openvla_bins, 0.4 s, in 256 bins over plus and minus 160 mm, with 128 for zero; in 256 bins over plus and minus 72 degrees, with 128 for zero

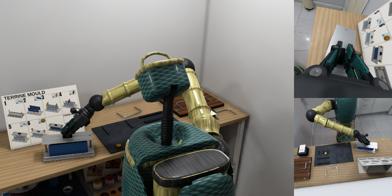R -426 180 1797, -73 67 15, -21 -43 88, 16. Base. Camera 1073, 1 -90 -43

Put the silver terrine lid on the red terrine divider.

128 134 131 128 128 128 0 128 128 128
